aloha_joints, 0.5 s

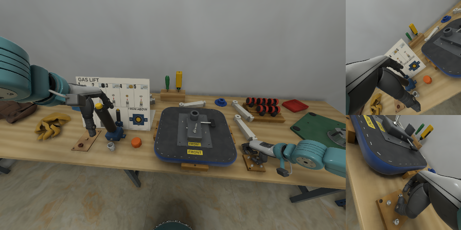R joints 85 83 -112 112 58 -23 22, 429 -368 802, 0 0 -100, 91 42 0, 9, tips 17 30 107, 18 64 108, 6 43 74. L joints 130 64 -99 139 77 -83 76, 416 225 1081, 0 0 -100, -100 0 0, 96, tips 15 12 123, 21 -106 124, 4 -106 125. Torso joints 277. Base. Camera 162 1 1336, 72 1 -69, 1 -100 0
[2.266, 1.124, -1.730, 2.428, 1.351, -1.441, 1.323, 1.00, 0.015, 0.012, 0.123, 0.021, -0.106, 0.124, 0.004, -0.106, 0.125, 1.490, 1.445, -1.955, 1.963, 1.017, -0.399, 0.377, 0.09, 0.017, 0.030, 0.107, 0.018, 0.064, 0.108, 0.006, 0.043, 0.074, 0.277, 0.000, 0.000, 0.000]

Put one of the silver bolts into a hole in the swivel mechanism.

[2.265, 1.124, -1.731, 2.428, 1.349, -1.440, 1.324, 1.00, 0.015, 0.012, 0.123, 0.021, -0.106, 0.124, 0.004, -0.106, 0.125, 1.515, 1.433, -1.998, 1.952, 0.990, -0.381, 0.406, 0.01, 0.017, 0.034, 0.106, 0.018, 0.055, 0.108, 0.006, 0.043, 0.074, 0.277, 0.000, 0.000, 0.000]
